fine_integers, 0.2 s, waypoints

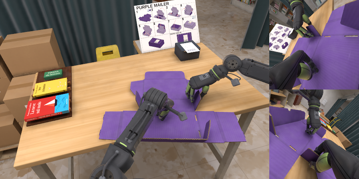R 550 59 833, 1 19 -98, 20 96 19, 8, tips 16 29 125, 21 51 126, 4 52 125, -13 51 122, -28 52 109. L 504 225 814, 13 15 -98, -65 76 3, 0, tips 9 -44 122, 19 -37 119, 5 -51 124, -12 -47 120, -28 -52 108. Base. Camera -29 443 1461, 75 -15 -64, -24 -97 -6
54984,5905,83293,-3092,-31084,-2972,777,1578,2899,12454,2124,5110,12561,368,5244,12511,-1276,5060,12197,-2758,5247,10941,50431,22452,81427,-10185,27868,1449,0,906,-4385,12166,1948,-3705,11946,482,-5139,12398,-1172,-4685,12036,-2757,-5151,10838,0,0,0

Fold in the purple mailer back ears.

56720,6401,83223,-1597,-31026,-3106,0,1678,4699,11854,2024,4310,12161,468,5144,12311,-1271,4819,12189,-2751,4967,10934,50419,22586,80259,-10200,28014,1592,0,1826,-6821,10982,1954,-3395,11766,500,-4221,12076,-1172,-4693,12036,-2767,-5155,10837,-2,-1,0
